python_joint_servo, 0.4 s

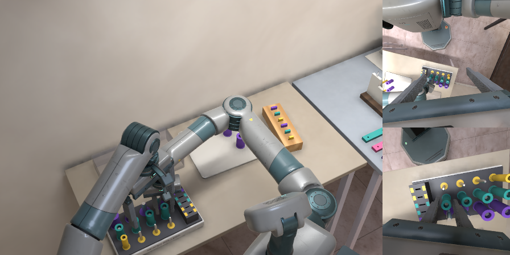R joints 96 24 -92 109 -85 89 -54, 538 -49 87, 0 0 -100, 65 76 0, 43. L joints 145 32 -88 102 144 -108 80, 369 134 488, 0 0 -100, 0 100 0, 128. Torso joints 613. Base. Camera -198 573 1550, 46 -49 -74, -76 -65 -4
right.servo_j([1.682, 0.413, -1.605, 1.906, -1.479, 1.549, -0.950])
right.gripper.move(0.043)
left.servo_j([2.525, 0.556, -1.529, 1.773, 2.508, -1.879, 1.394])
left.gripper.move(0.128)
torso.move(0.613)
base.move(0.000, 0.000, 0.000)

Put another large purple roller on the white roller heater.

right.servo_j([1.742, 0.437, -1.560, 1.902, -1.405, 1.601, -0.971])
